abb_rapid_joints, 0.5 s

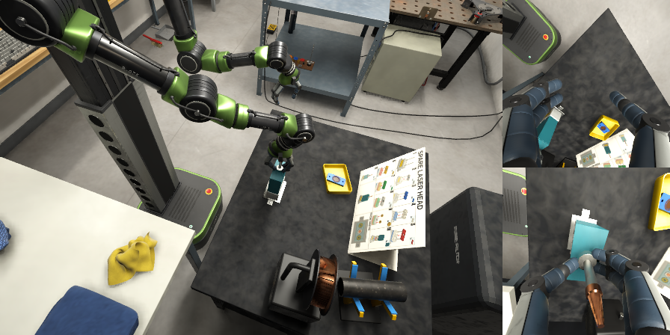R joints -22 44 31 2 -109 5, 600 -4 187, 10 2 -99, 95 30 10, 17, tips 0 -18 144, 12 16 146, -12 16 146. L joints 8 3 105 -22 -74 -145, 524 320 254, 0 -1 -100, 74 68 -1, 70, tips 0 44 145, 12 -43 147, -12 -43 147. Torso joints 843. Base. Camera 664 -604 1054, -16 53 -83, 94 34 4
T_ROB_R: MoveAbsJ [-22.4,44.3,30.5,2.3,-108.8,4.9], vmax, fine, tool0;
T_ROB_R: g_MoveTo 17.4;
T_ROB_R: Set_thumb [0.0,-18.2,144.1];
T_ROB_R: Set_index [11.5,16.5,146.2];
T_ROB_R: Set_middle [-11.5,16.1,145.7];
T_ROB_L: MoveAbsJ [7.6,2.7,104.6,-22.2,-74.3,-145.2], vmax, fine, tool0;
T_ROB_L: g_MoveTo 69.6;
T_ROB_L: Set_thumb [0.0,43.7,145.3];
T_ROB_L: Set_index [11.5,-43.4,146.8];
T_ROB_L: Set_middle [-11.5,-42.6,146.9];
Set_torso [843.2];
Set_base [0.0,0.0,0.0];

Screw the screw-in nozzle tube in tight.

T_ROB_R: MoveAbsJ [-16.2,34.7,47.2,37.0,-93.3,72.9], vmax, fine, tool0;
T_ROB_R: g_MoveTo 2.6;
T_ROB_R: Set_thumb [0.0,1.6,136.2];
T_ROB_R: Set_index [11.5,0.2,139.9];
T_ROB_R: Set_middle [-11.5,2.8,140.5];
T_ROB_L: g_MoveTo 70.0;
T_ROB_L: Set_thumb [0.0,43.9,145.3];
T_ROB_L: Set_index [11.5,-43.8,146.8];
T_ROB_L: Set_middle [-11.5,-42.8,147.0];
Set_base [-0.1,-0.1,0.0];
